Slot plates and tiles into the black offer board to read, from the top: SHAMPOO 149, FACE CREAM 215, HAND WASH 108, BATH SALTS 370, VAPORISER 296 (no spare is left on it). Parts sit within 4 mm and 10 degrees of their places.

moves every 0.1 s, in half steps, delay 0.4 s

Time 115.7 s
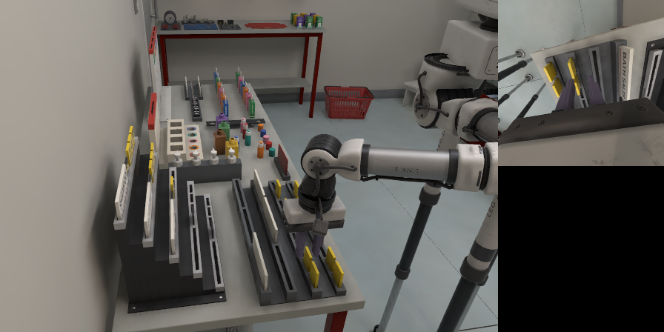C531 R536642395500600501402500482024e623570372

R500504500
hold
hold
R500518500
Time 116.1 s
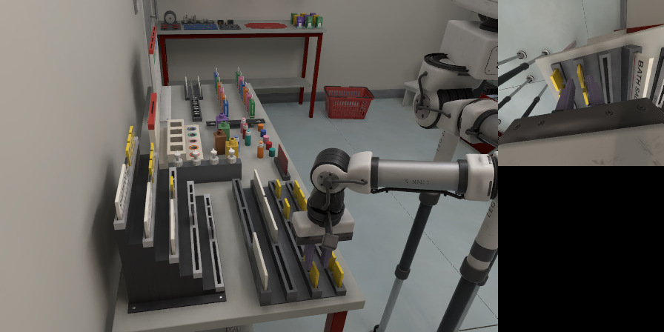C531 R538646394500600501402500482024e625572372

R499536502
R499538502
R500524500
R500510500
R500504500
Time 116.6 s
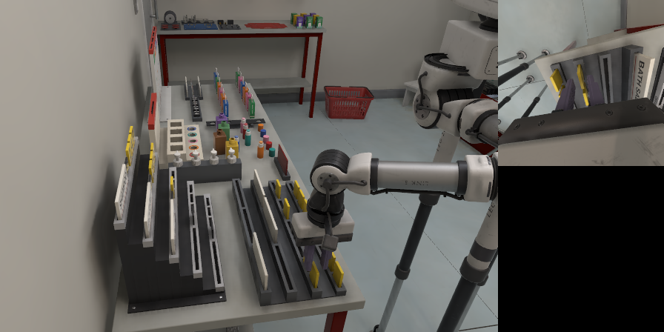C531 R539648394500600501402500482024e624574372

hold
R500500500500500500476
hold
hold
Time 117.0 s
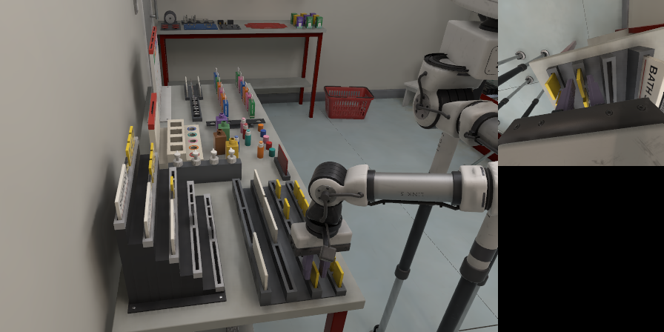C531 R538653394500600501402500482024e624575372

hold
hold
hold
hold
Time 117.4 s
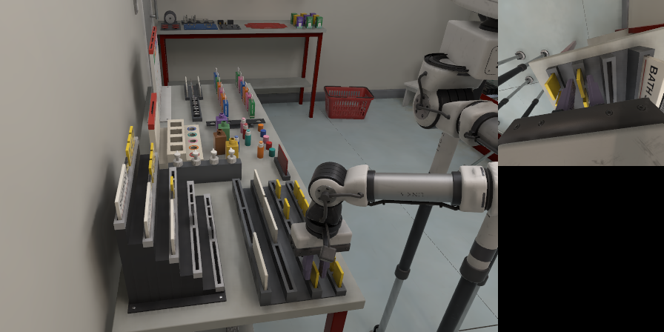C531 R538653394500600501402500482009e624575372

hold
R500478500
R494454500
R470436503
R443434514
R420440542
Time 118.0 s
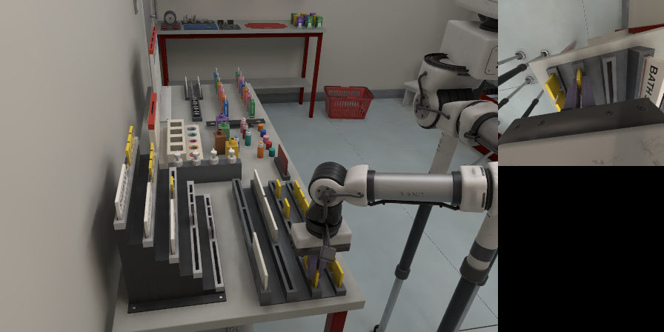C531 R539652394500600501402500482005e624575372

R409450570
R405458589
R405464596
R406468598
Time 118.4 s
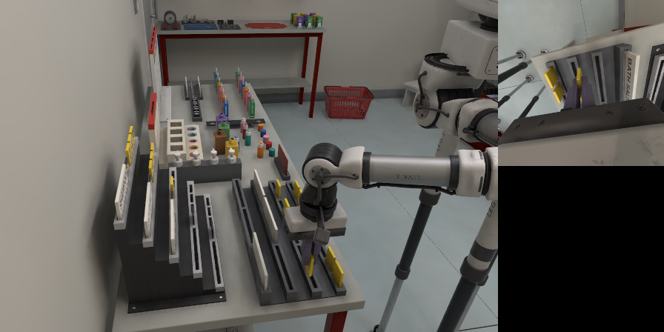C531 R531640396500600501402500482005e614569373

R406470598501498503500
R406472598
R404472598
R401474595
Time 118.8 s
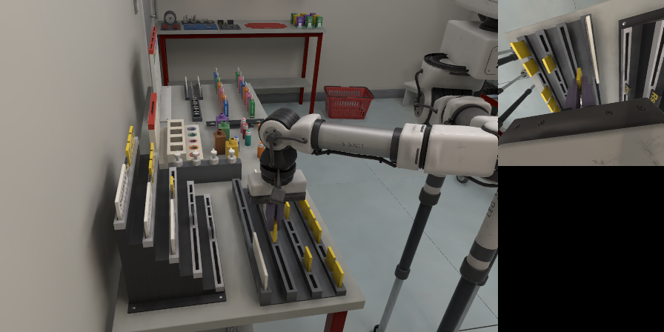C531 R512631414501600501402501483005e590565377

R396476591
R389476580
R385478564
R391482533
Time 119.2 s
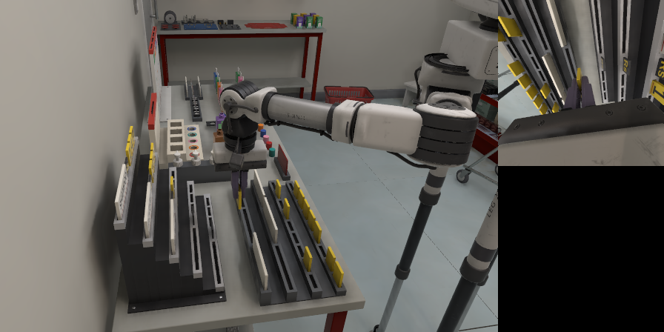C531 R492625434500600502402501482005e567563389

R402492505
R424504489
R447518488
R474522490
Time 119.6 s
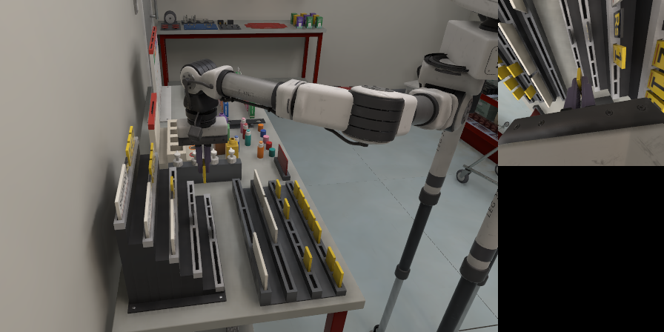C531 R470620450501600502402501482005e547564407

R492522493
R499514496
R501508498
hold
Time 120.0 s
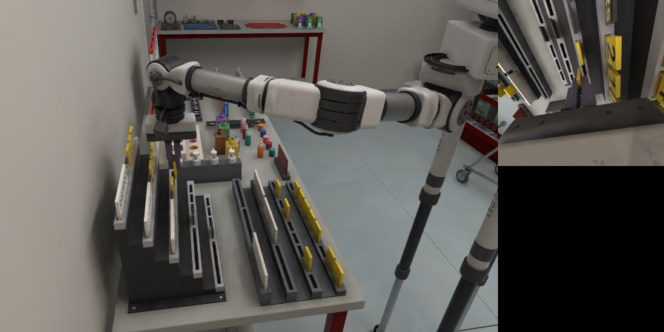C531 R456622449500600503402500482005e540567416

R500502500
hold
hold
R500502500498502499500
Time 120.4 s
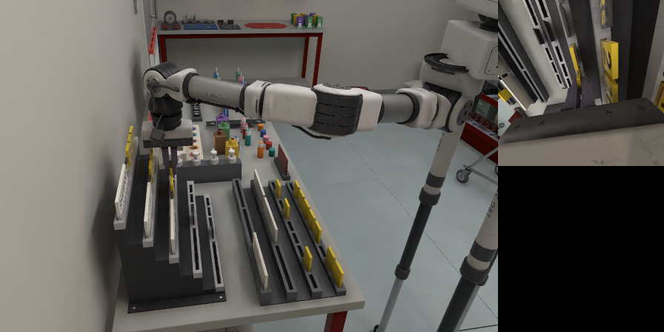C531 R456624449500600502402500482005e540568416

R502506501
R501510503
R500514500
R500518500
R500518500
R500512500
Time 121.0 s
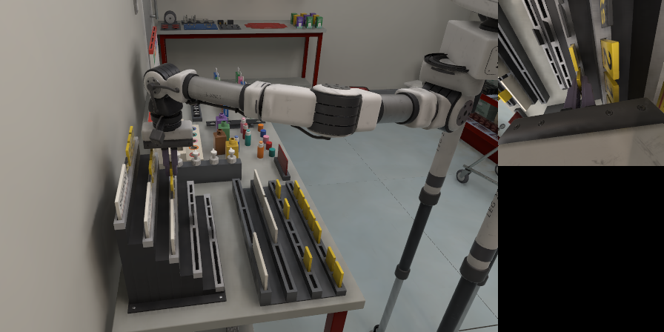C531 R456625449500600502402500483005e540568416

hold
hold
hold
R500500500500500500519
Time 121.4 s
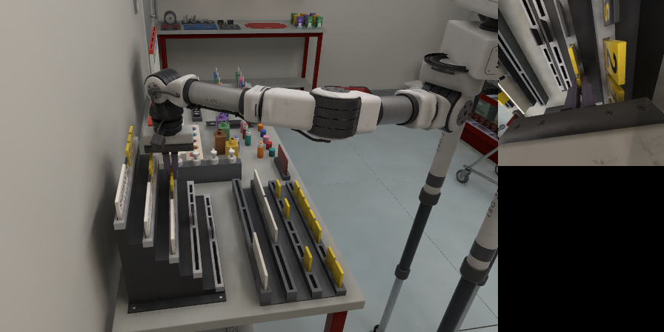C531 R456629449500600502402500483005e540570416

hold
hold
hold
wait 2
R500486500
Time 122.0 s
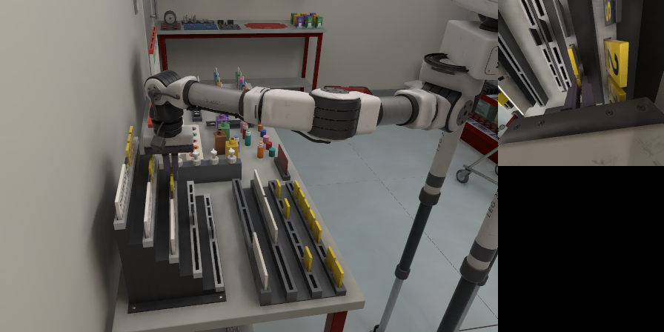C531 R456629449500600502402500483020e540570416

R500460500
R512440502
R532434506
R565452512
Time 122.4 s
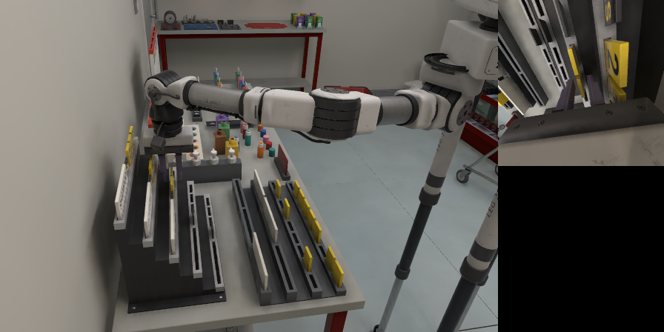C531 R456628449500600502402500483024e540569416

R601488517
R627520523
R635534524
R635538526
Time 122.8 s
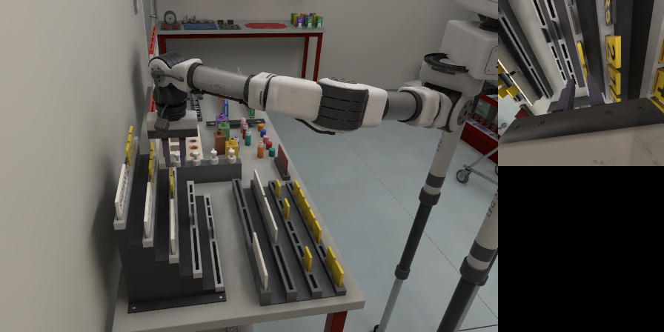C531 R462616450500600501402500483024e544563412

R635540526
R633544525
R633548525
R630552526
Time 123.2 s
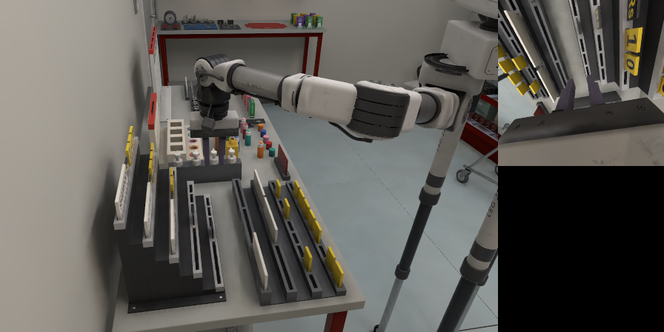C531 R488622455499600501402499483024e558560397

R630554526e544518468
R619554523
R601552519
R577546516
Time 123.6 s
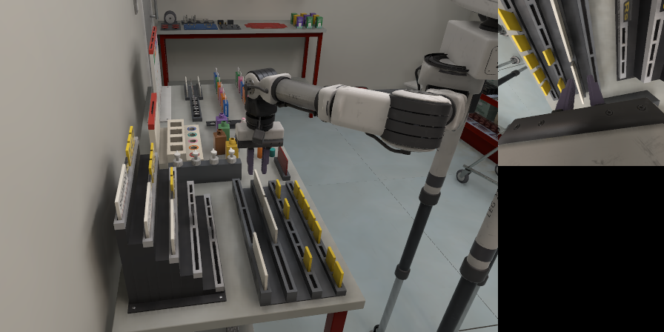C531 R515631459499600500402499483024e569561388

R553544511
R530536505
R512524502
R504514501
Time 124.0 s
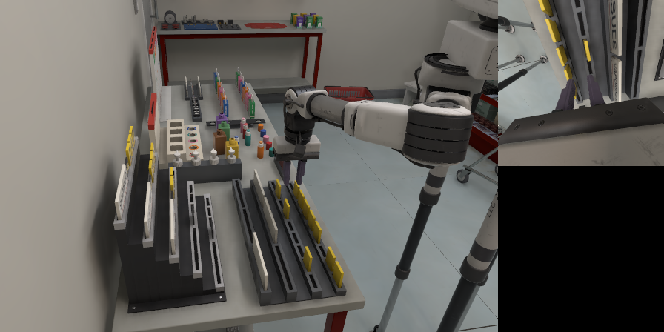C531 R536642463500600500402500482024e575564384

hold
hold
hold
hold
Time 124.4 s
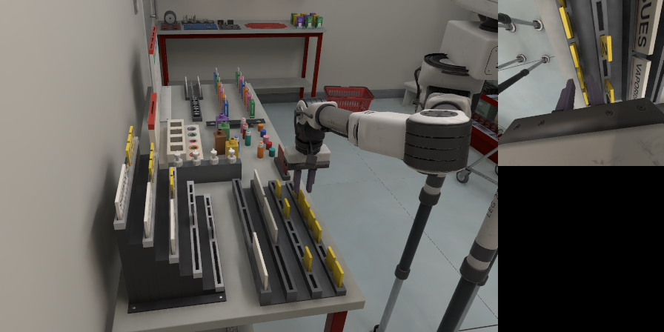C531 R540647464500600500402500482024e574567383

R499518502
R499536502
R499538502
R499526502502500501500
R499512502
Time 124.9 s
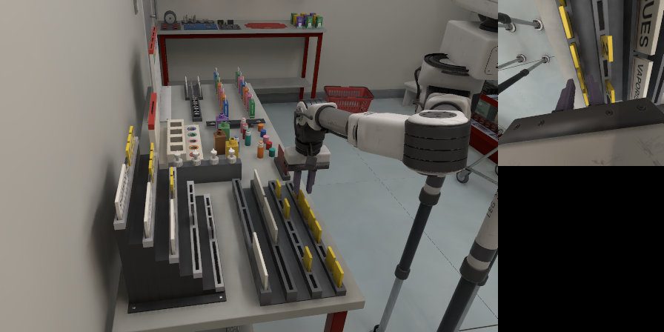C531 R540649464500600500402500482024e574567384

R500504500
hold
R500500500500500500476
hold
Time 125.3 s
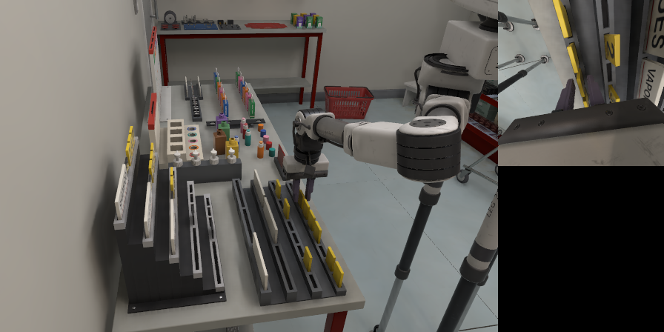C531 R540655464500600501402500482024e573571384

hold
hold
hold
hold
hold
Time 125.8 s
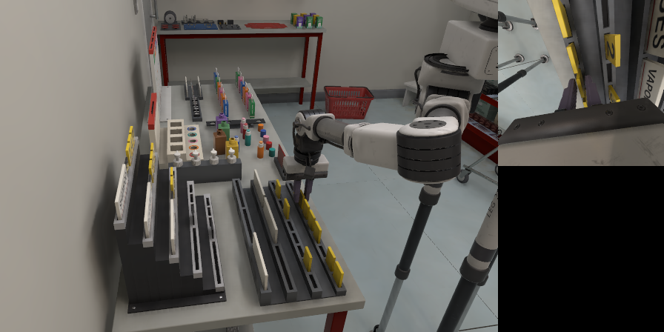C531 R540655464500600501402500482006e573571384

hold
R501478498
R496454499
R475432494
R448426492
R418426489
